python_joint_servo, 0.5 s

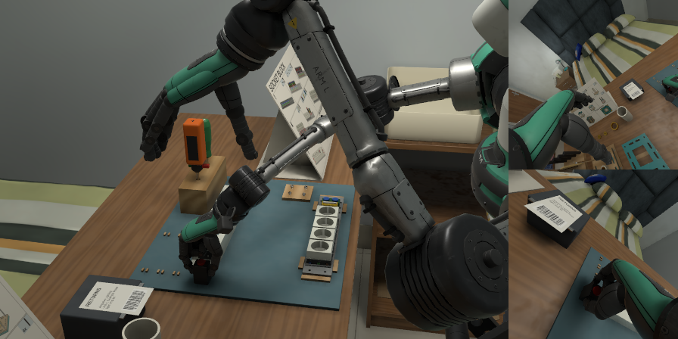R joints 78 14 -95 67 43 -60 72, 620 -6 40, 0 0 -100, 100 -4 0, 13, tips 15 26 124, 15 66 125, 6 44 67, -10 40 60, -21 40 54. L joints 94 56 -43 98 72 -105 31, 496 299 462, 0 -1 -100, -100 0 0, 96, tips 15 12 123, 21 -106 124, 4 -106 125, -13 -107 122, -28 -104 102. Torso joints 298. Base. Camera 287 948 775, 20 -87 -45, -98 -20 -3
right.servo_j([1.369, 0.238, -1.656, 1.168, 0.752, -1.043, 1.252])
right.gripper.move(0.013)
right.move_thumb(0.015, 0.026, 0.124)
right.move_index(0.015, 0.066, 0.125)
right.move_middle(0.006, 0.044, 0.067)
right.move_ring(-0.010, 0.040, 0.060)
right.move_little(-0.021, 0.040, 0.054)
left.servo_j([1.633, 0.985, -0.757, 1.710, 1.252, -1.840, 0.540])
left.gripper.move(0.096)
left.move_thumb(0.015, 0.012, 0.123)
left.move_index(0.021, -0.106, 0.124)
left.move_middle(0.004, -0.106, 0.125)
left.move_ring(-0.013, -0.107, 0.122)
left.move_little(-0.028, -0.104, 0.102)
torso.move(0.298)
base.move(0.000, 0.000, 0.000)

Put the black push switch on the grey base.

right.servo_j([1.419, 0.440, -1.672, 1.463, 0.750, -1.113, 1.316])
right.gripper.move(0.000)
right.move_thumb(0.017, 0.046, 0.118)
right.move_index(0.018, 0.047, 0.119)
right.move_middle(0.006, 0.044, 0.064)
right.move_ring(-0.010, 0.041, 0.057)
right.move_little(-0.021, 0.041, 0.051)
left.servo_j([1.631, 0.985, -0.758, 1.713, 1.252, -1.840, 0.543])
